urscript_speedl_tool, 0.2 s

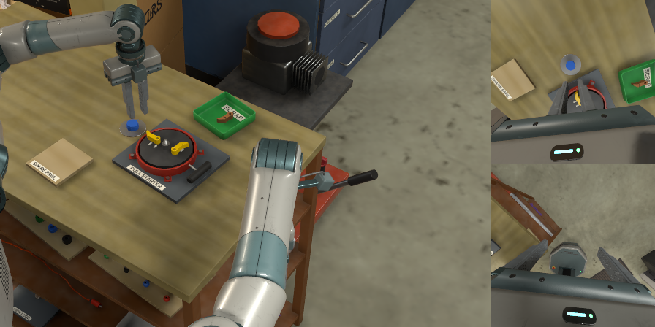R 60 1120 854, 0 100 0, 13 0 -99, 128. L -251 1290 1458, 0 100 0, 86 0 51, 24. Base. Camera 1382, 1 71 70, 100 -1 0

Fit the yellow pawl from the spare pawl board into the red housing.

speedl(in_tool([0.000, 0.000, 0.000, 0.00, 0.00, 0.00]), a=5) # right
rq_move(0) # right
speedl(in_tool([-0.130, 0.021, -0.004, -0.03, -0.02, 0.74]), a=5) # left
rq_move(207) # left
set_base([0.000, 0.000, 0.00])
